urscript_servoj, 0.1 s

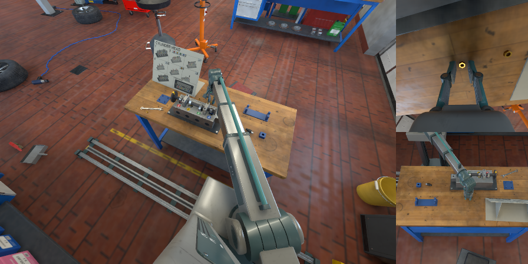R joints -34 87 160 160 0 -87 42, 696 435 20, 0 0 -100, 15 99 0, 26. Torso joints 654. Base. Head 27 60. Camera 14 200 777, 45 23 -87, 46 -89 0
servoj([-0.5921, 1.5115, 0.160, 0.160, 0.0015, -1.5160, 0.7414])
rq_move(187)
set_torso([0.654])
set_base([0.000, 0.000, 0.0000])
set_head([0.4739, 1.0459])

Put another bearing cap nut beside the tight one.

servoj([-0.5922, 1.5068, 0.161, 0.161, 0.0015, -1.5102, 0.7424])
set_head([0.4728, 1.0459])
